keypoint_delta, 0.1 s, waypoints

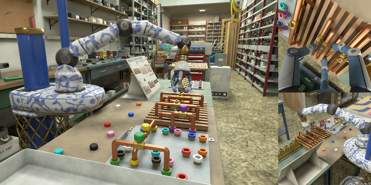R 215 237 996, -10 94 -32, 29 34 90, 49, tips 0 -32 146, 28 16 147, -28 16 147. Base. Camera 338, 0 24 97, 100 1 0

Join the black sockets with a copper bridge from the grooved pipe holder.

R500514500498499496501502504t500500500i500500500m500500500 B500500500
